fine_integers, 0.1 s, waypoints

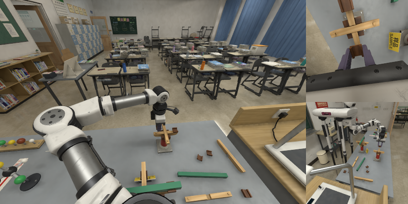R 647 -87 210, 1 0 -100, -100 2 -1, 29. Base. Camera 257 -10 681, 80 -9 -59, -11 -99 0
64734,-8694,21029,-21962,22449,-98,2933,0,0,0

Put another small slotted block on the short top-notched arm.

64714,-7082,19029,-21959,22412,-52,0,-28,-4,3
